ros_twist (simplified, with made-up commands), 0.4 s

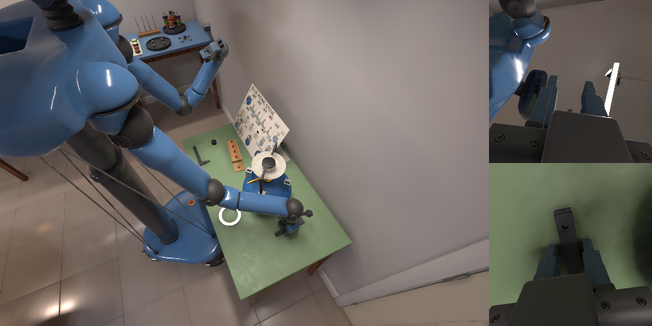R 482 -446 14, -3 0 -100, -2 100 0, 32. L 385 69 639, -43 -79 44, 86 -22 45, 33. Base. Camera 196 -726 1046, 21 56 -80, 91 -40 -4

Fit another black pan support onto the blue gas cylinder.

right_twist: {linear: {x: 0.000, y: 0.000, z: 0.001}, angular: {x: -0.02, y: 0.01, z: 0.00}}
right_gripper: {position: 0.010}
left_twist: {linear: {x: 0.000, y: 0.000, z: 0.000}, angular: {x: 0.00, y: 0.00, z: 0.00}}
left_gripper: {position: 0.033}
cmd_vel: {linear: {x: 0.000, y: 0.000}, angular: {z: 0.000}}
